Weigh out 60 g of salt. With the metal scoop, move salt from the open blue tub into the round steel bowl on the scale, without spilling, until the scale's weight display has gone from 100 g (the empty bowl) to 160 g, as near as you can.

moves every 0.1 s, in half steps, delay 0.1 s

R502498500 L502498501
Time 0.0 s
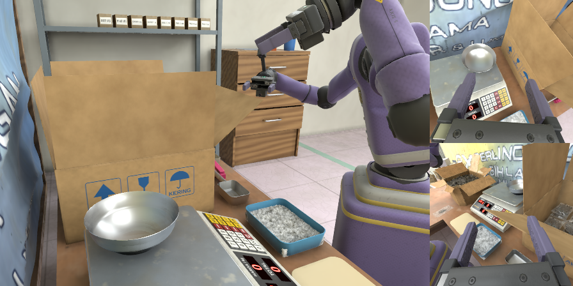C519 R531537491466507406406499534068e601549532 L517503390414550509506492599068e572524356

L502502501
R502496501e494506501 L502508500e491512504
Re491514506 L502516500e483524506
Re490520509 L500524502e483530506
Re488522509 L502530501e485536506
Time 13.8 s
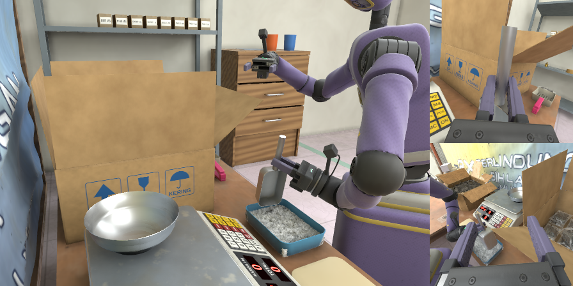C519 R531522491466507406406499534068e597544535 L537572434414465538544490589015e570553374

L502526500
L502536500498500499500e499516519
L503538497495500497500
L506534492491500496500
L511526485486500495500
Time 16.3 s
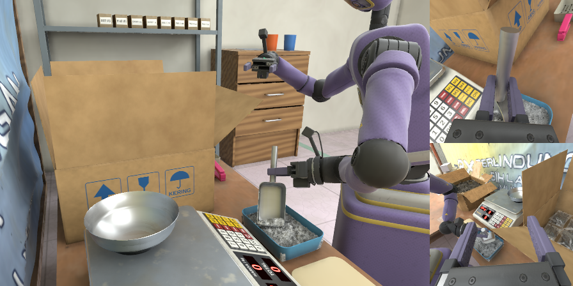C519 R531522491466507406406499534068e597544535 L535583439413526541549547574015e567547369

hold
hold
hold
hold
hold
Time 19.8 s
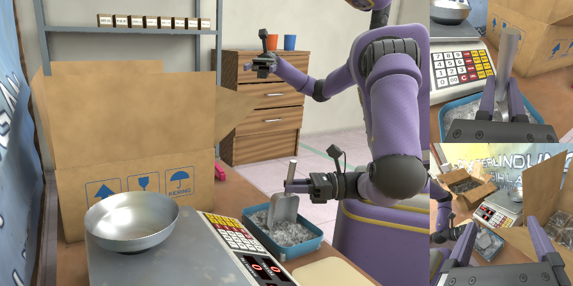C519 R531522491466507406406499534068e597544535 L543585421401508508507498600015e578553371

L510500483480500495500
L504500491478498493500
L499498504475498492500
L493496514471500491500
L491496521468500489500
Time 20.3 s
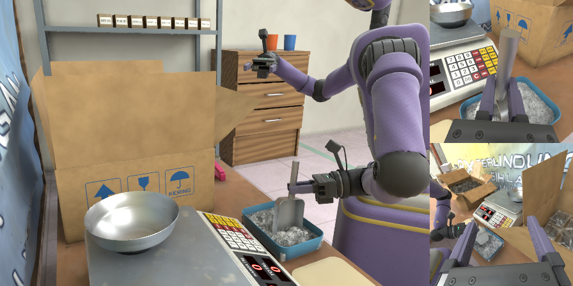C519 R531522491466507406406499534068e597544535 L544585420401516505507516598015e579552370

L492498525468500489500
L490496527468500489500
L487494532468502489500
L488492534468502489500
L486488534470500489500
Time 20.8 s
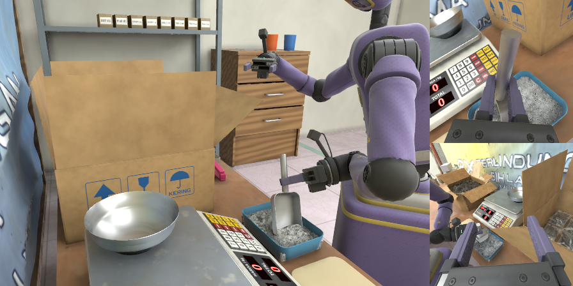C519 R531522491466507406406499534068e597544535 L540585428404527498511544589015e577556375

L482484535471500491500e499526537
L480482534475502492500e505524538
L484484527480502493500e504520532
L488486517486502495500e502514524
L494492508493500498500
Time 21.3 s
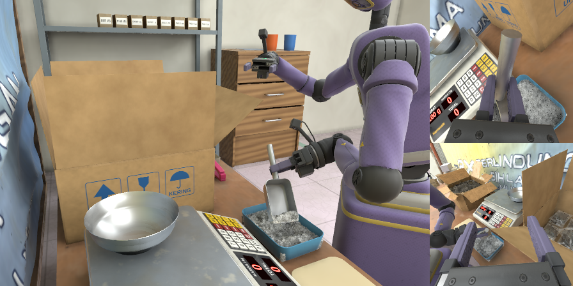C519 R531522491466507406406499534068e597544535 L535581436407535491516563576015e578563384

hold
L502498500
hold
hold
hold
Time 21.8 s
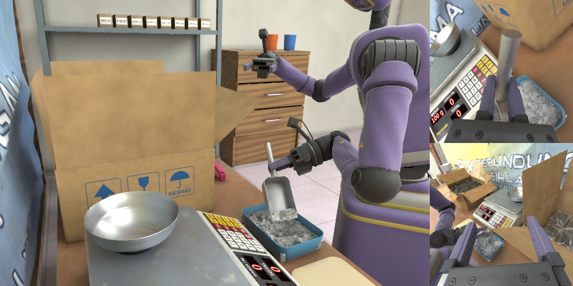C519 R531522491466507406406499534068e597544535 L535580437407535490516564575015e578564386

hold
hold
hold
hold
hold
hold
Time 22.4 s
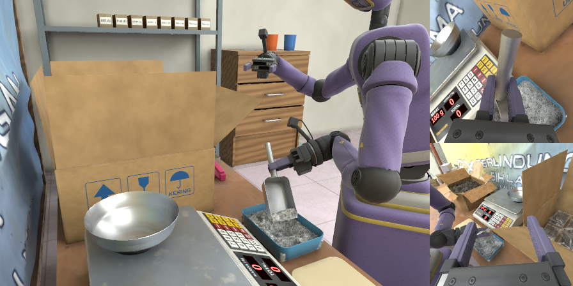C519 R531522491466507406406499534068e597544535 L535580437407535490516564575015e578564386

hold
L500498498498500500500
L491492498
L480486495496502501500
L465480492492504500500
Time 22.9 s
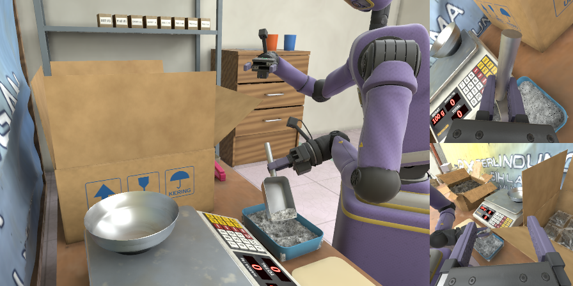C519 R531522491466507406406499534068e597544535 L534580437407535490516565574015e577564386

L454474491490504501500
L445464487490506501500
L438458483489506499500
L434454477490506501500
L435452473492506500500
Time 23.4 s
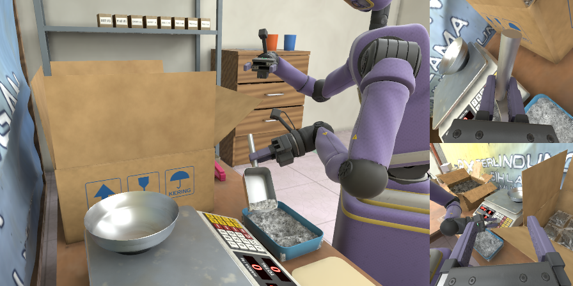C519 R531522491466507406406499534068e597544535 L520572434407535491520571568015e568559382

L438450468
L440448466496504501500
L441448463
L441448461500502502500
L441450461500502502500
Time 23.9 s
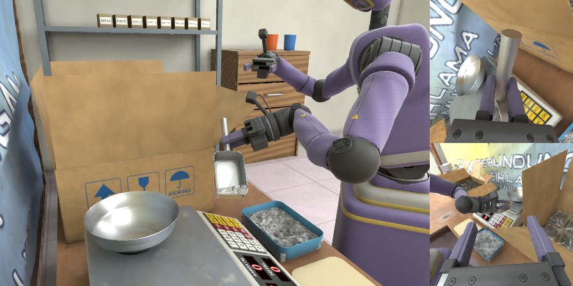C519 R531522491466507406406499534068e597544535 L501557424406535494523574563015e558544372

L443452461
L443460463502498501500
L442468465504496501500
L442478467505492503500
L445484469505490503500
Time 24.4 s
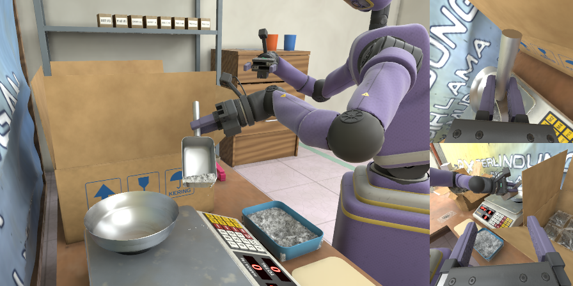C519 R531522491466507406406499534068e597544535 L485547415406534495523572565015e556535368

L445490469507488502500
L445494469507486502500
L445496471507486502500
L445494471509486502500
L447496470509486502500
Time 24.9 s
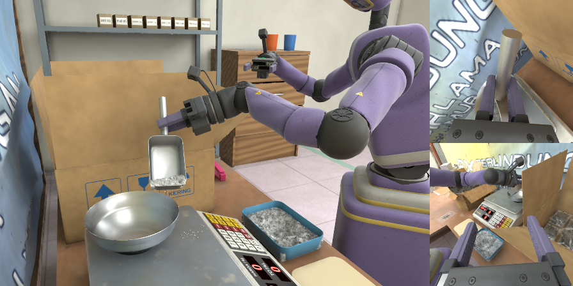C519 R531522491466507406406499534068e597544535 L469545406407533486513568572015e551536372

L450496471509486502500
L456494472511488503500
L464494472514490505500
L475494473518490508500
L485494475523492509500
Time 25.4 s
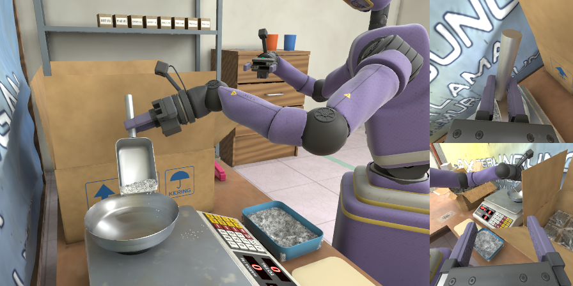C519 R531522491466507406406499534068e597544535 L455543398408532479503559581015e546536378

L496494476527494510500
L506492474530494513500
L510492473530494513500
L512494474530496513500
L514496474528496514500
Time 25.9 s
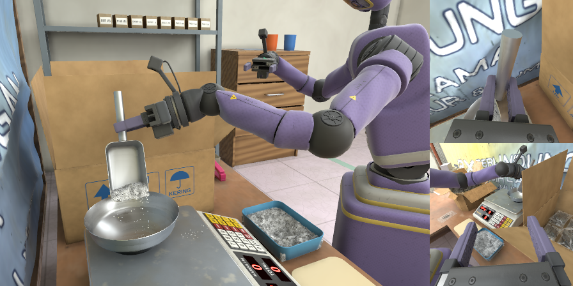C519 R531522491466507406406499534068e597544535 L453541390405527482492532594015e550537374

L514496472528496514500
L514496472528496514500
L516498473526496512500
L516500473521496511500
L515500476521496511500
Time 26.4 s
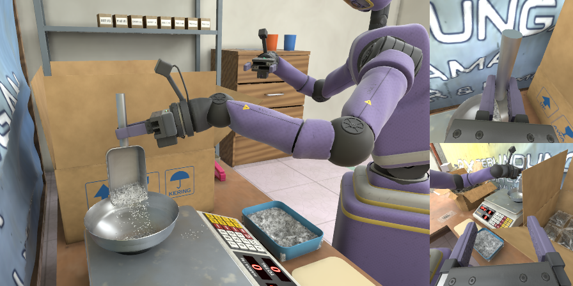C519 R531522491466507406406499534068e597544535 L456541383403520486487507599015e555539371

L513500478519496510500e514522507
L512500483515498509500
L509500487512498505500
L508500490509498504500
hold
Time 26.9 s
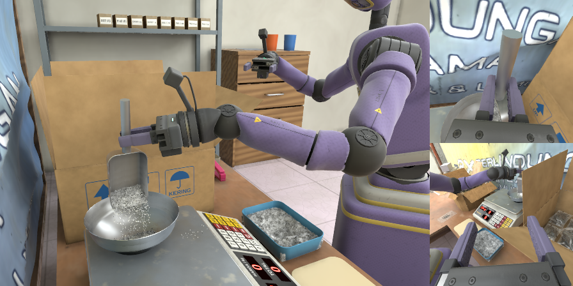C519 R531522491466507406406499534068e597544535 L459542377402514486484489598015e559543370

L502498501
L498496515488502495500
L492494527479504489500
L489492530474504488500
L491494529475504490500
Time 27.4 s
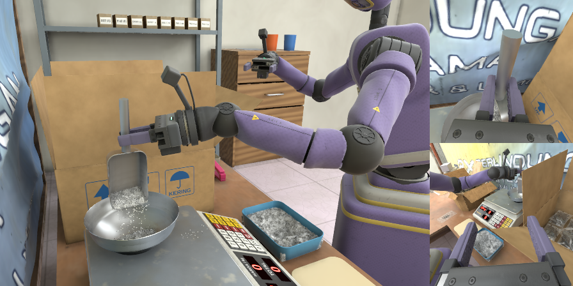C519 R531522490466507406406499534068e597544535 L457542380402517486485496599015e558541370

L496496517484502494500
hold
hold
hold
hold
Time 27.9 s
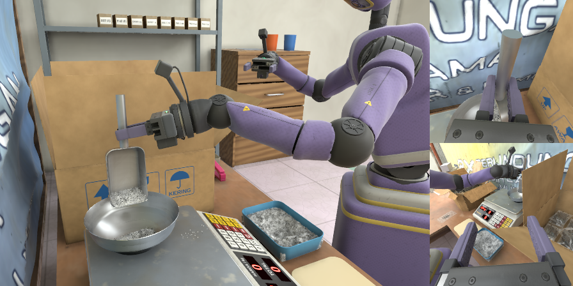C519 R531522490466507406406499534068e597544535 L456541383403520485487509599015e555539371

L505496503
hold
hold
hold
hold
Le494494500
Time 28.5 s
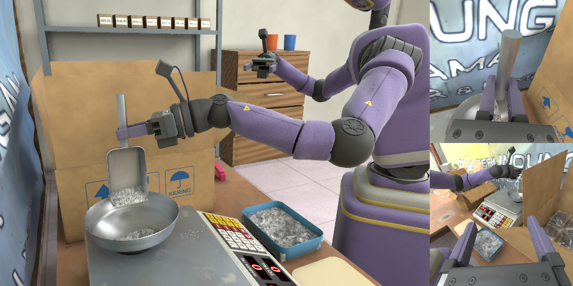C519 R531522491466507406406499534068e597544535 L456541384403520485487509599015e555539371

Le492480492
L504496501e491470490
L504496501e491468490
Le490470492
L505496497505500503500
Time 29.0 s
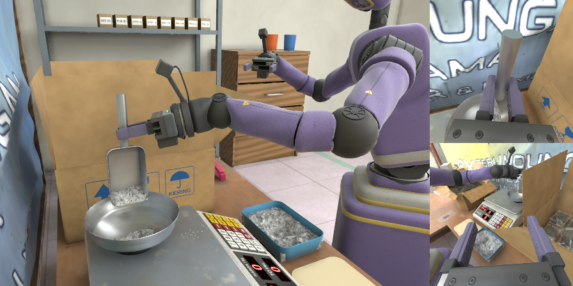C519 R531522491466507406406499534068e597544535 L456541384403520485486508599015e554533368

L509496487512500505500
L514498480517498508500e510496491
L518498473524496513500
L521498468526496514500
L520502466529496515500
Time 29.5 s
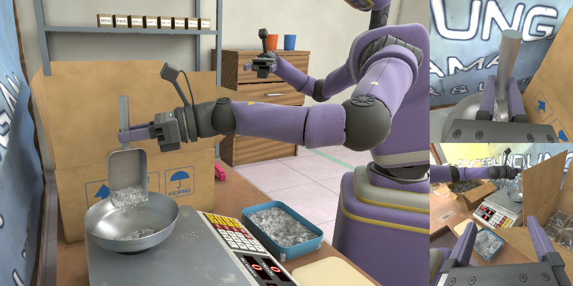C519 R531522491466507406406499534068e597544535 L458541380402515486485494599015e557529365

L520504466529496515500
L521506468529496515500
L521508468531496515500
L521512468531496515500
L520512472526496514500
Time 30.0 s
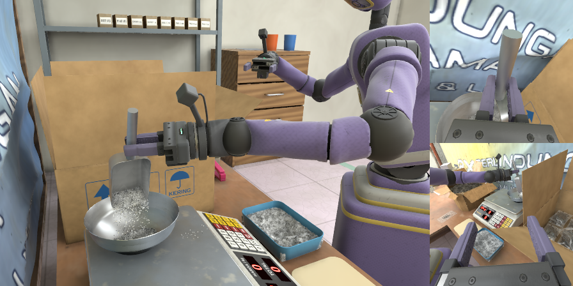C519 R531522491466507406406499534068e597544535 L462543371401505486485465593015e564534362

L515508478519496512500
L511506487512498507500
hold
L504496499
hold
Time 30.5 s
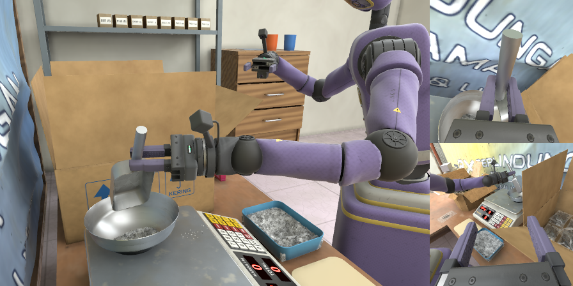C519 R531522491466507406406499534068e597544535 L465546366401499485487450585015e568542365

L501494504498500500500
L500490508493500498500
L497482513488502493500
L493476520483502490500
L494472526479502489500
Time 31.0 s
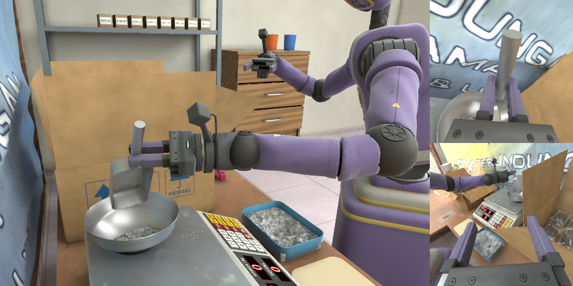C519 R531522490466507406406499534068e597544535 L464544367401501485486454588015e567538363

L502470531477504489500
L517474533479506489500
L535480534483508492500
L546486534490508494500
L547494530495508497500
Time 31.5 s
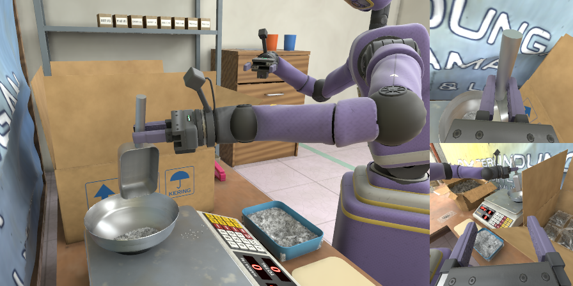C519 R531522491466507406406499534068e597544535 L466538376401508488487474596015e564523358

L548496525498506500500
L548494519500506502500
L558496525500508500500
L575502535500510500500
L586512538500510502500
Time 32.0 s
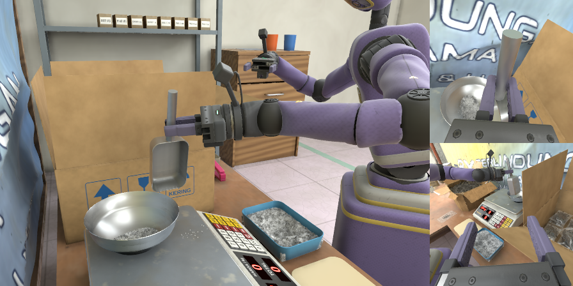C519 R531522490466507406406499534068e597544535 L479538384401511495493477597015e574526356

L586522538500510502500
L584534539500512502500
L582544539500512502500
L580548538500510500500
L578552538500510500500
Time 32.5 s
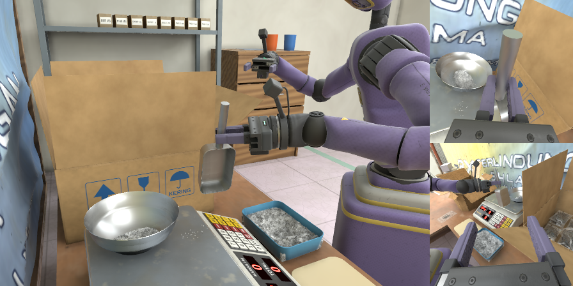C519 R531522490466507406406499534068e597544535 L502546395401510505503477597015e594537358

L578554540500512502500
L578556540500512500500
L576554541500510500500e587524569
L573552544500508502500
L566554549500504500500e576520598
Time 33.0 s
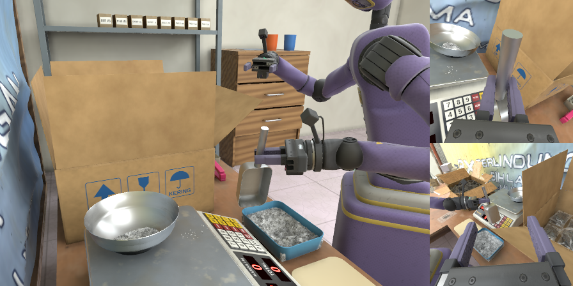C519 R531522491466507406406499534068e597544535 L522560406401509514512477597015e618545373

L556552558499498496500e536510559
L545544563500494498500e513512536
L532536562500492500500
L522526554500492500500
L515518542502492500500
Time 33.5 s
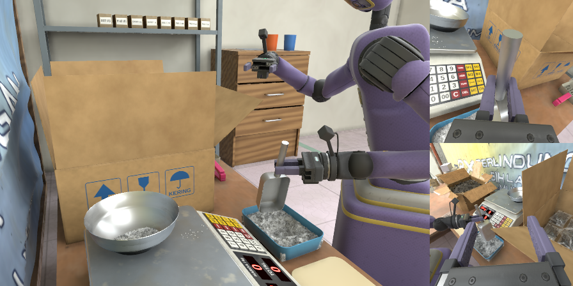C519 R531522491466507406406499534068e597544535 L535572422401509511508477597015e629550390

L509510527
L505504511500498500500
hold
hold
hold
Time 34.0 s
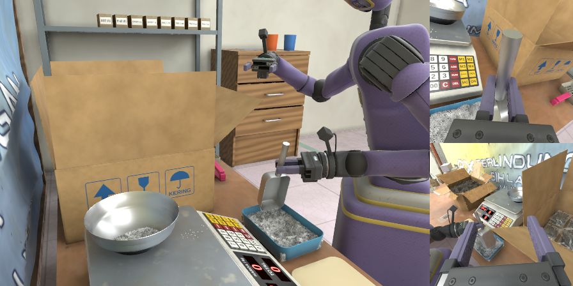C519 R531522491466507406406499534068e597544535 L537575428401509507504477597015e629552396

hold
L501500496
L499502494
hold
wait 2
Le494502493
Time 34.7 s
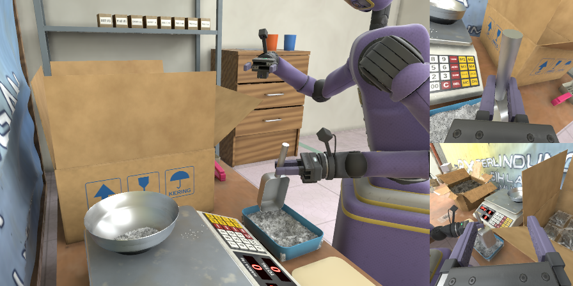C519 R531522491466507406406499534068e597544535 L537575428401509507504477597015e629552396

Le478506470
Le461510450
Le449512445
Le443512446
L502498500e438510452
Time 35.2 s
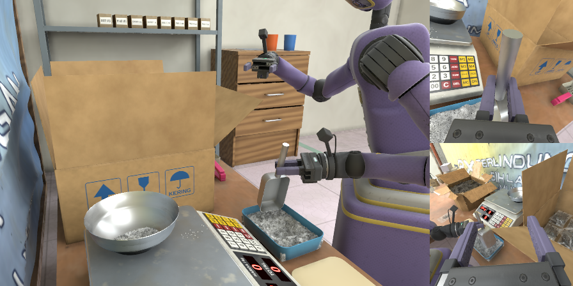C519 R531522491466507406406499534068e597544535 L537575428401509507504477597015e622554386

Le436508458
L499506496e453506477
L494516493502498500500e479508497
L494524491502496500500e491510506
L495530487500494500500e492510508
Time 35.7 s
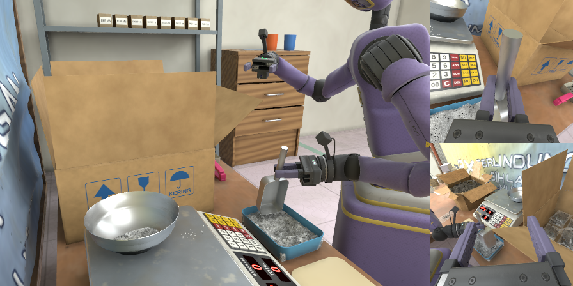C519 R531522491466507406406499534068e597544535 L536578427401510506503476597015e609555377

L502528483498496500500
L507524480493498498500
L511518479486498495500
L514510480482498494500
L514506482480500493500
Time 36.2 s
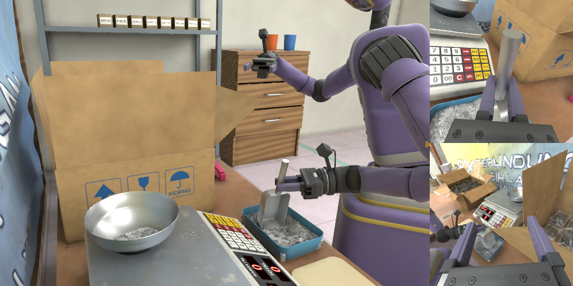C519 R531522491466507406406499534068e597544535 L538585422401513502500485599015e609555376

L514504482477500491500
L515500480478500493500
L517498477483500496500
L512498483484500496500
L508500490482500494500
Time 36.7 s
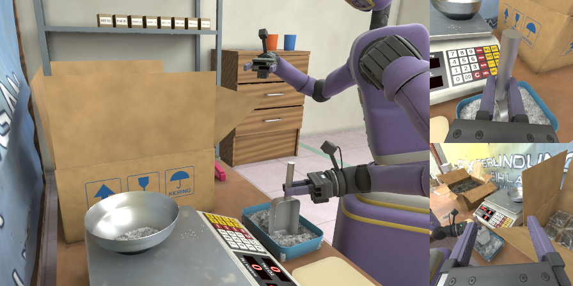C519 R531522491466507406406499534068e597544535 L541585417402518500500502600015e611551373

L502498500475500492500
L495496512471498491500
L490496519469500491500
L491496523469500491500
L490496527468500489500
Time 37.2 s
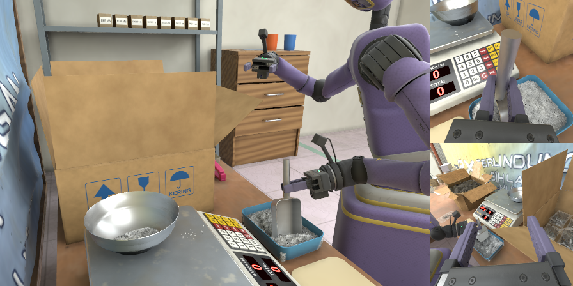C519 R531522491466507406406499534068e597544535 L540585420404526492501530595015e613554378

L491494529468502489500
L489492532468502489500
L488490536469500491500
L487488538469500491500e479532549
L485484537471502491500e472530546
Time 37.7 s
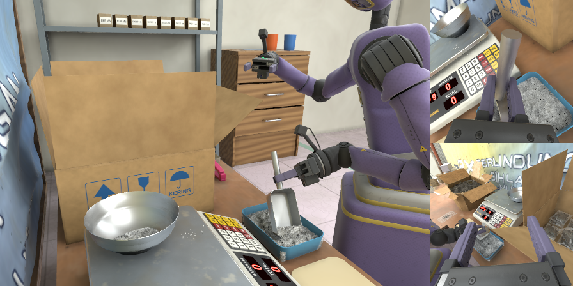C519 R531522491466507406406499534068e597544535 L537583429407532484504555584015e613561388

L487484530478502493500
L491488523484502496500
L495492514491500498500
hold
hold
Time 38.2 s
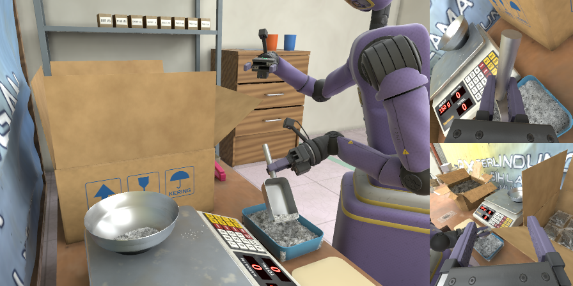C519 R531522491466507406406499534068e597544535 L534580435408534479508567574015e608566398

hold
hold
hold
hold
hold
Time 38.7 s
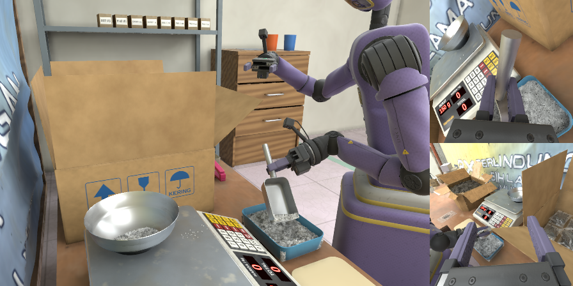C519 R531522491466507406406499534068e597544535 L534580435408534479508567574015e608566398

hold
hold
hold
hold
hold
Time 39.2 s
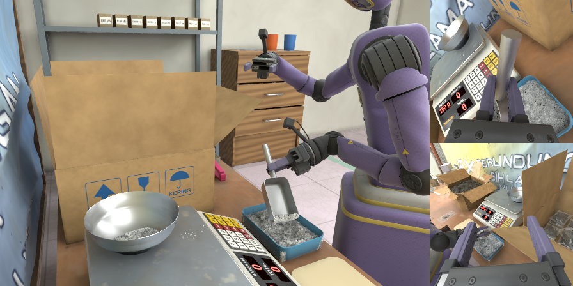C519 R531522491466507406406499534068e597544535 L534580435408534479508567574015e608566398

L502496493504500501500
L505494488511500503500
L506490484518500506500
L507486480525500508500
L510486475530500511500
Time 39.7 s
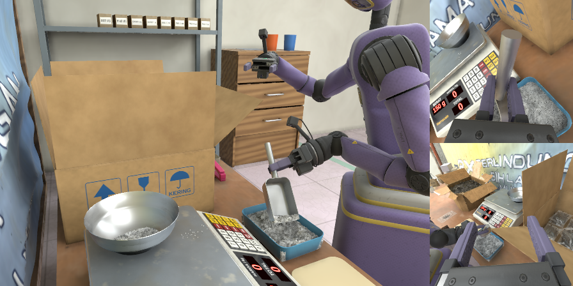C519 R531522491466507406406499534068e597544535 L535579433407533483506559581015e609564395

L512488472532500511500
L511490470532500511500
L511490470532498511500
L511490470530498511500
L513492470530500511500
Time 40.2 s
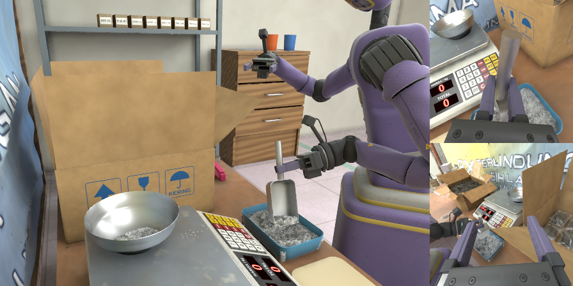C519 R531522491466507406406499534068e597544535 L537576425404527492501532595015e612557382

L513494470532500511500
L512494472531500509500
L512496472529500509500
L513500470530498511500
L514502472529498509500
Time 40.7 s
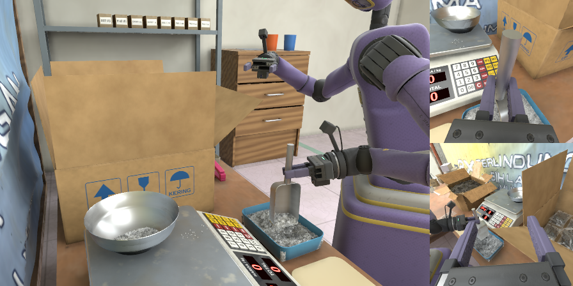C519 R531522491466507406406499534068e597544535 L541575418402518500500503600015e613548372

L510502475525498508500
L508502482518498508500
L507502486514500505500
hold
hold
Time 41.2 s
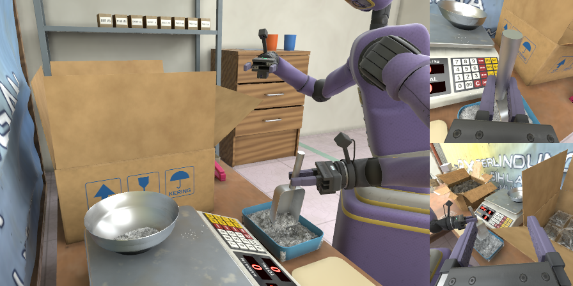C519 R531522491466507406406499534068e597544535 L543576412401512502500484599015e611543367

L500496506498500499500
L497494513491502498500
L493494520483504496500
L490494527478506493500
L487494532473508492500
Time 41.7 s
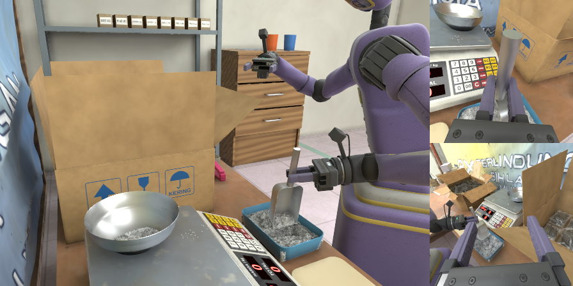C519 R531522491466507406406499534068e597544535 L541575416401515503502494600015e612545368

L484494533469510493500
L476492529467510494500
L465490523467508494500
L450488515469508493500e453532510
L439482503474508494500
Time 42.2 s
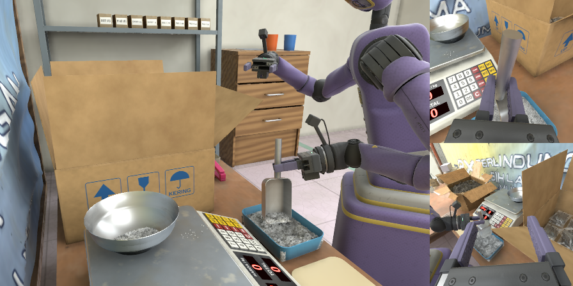C519 R531522491466507406406499534068e597544535 L533573424403524504510523597015e610552374

L430478491476506496500
L426472486479504497500
L427462479485504498500
L430454476489502499500
L434450473494500500500
